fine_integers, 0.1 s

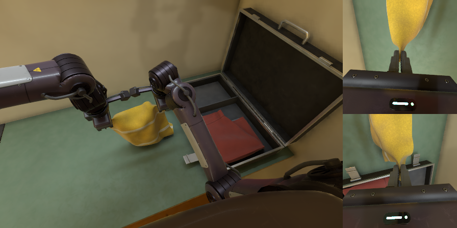R 551 -131 258, 33 0 -94, 94 1 33, 4. L 545 70 259, 33 0 -94, -94 -1 -33, 4. Base. Head -20 52. Camera 127 -25 761, 57 -21 -79, -34 -94 0
55063,-13138,25848,20317,20518,3472,424,54471,7004,25903,-20480,20258,-3532,401,0,0,0,-3500,9080

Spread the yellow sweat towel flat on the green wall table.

55950,-12037,28949,19990,20196,3960,0,55459,8065,28999,-20171,19947,-4060,0,8,-24,-3,-3503,9080
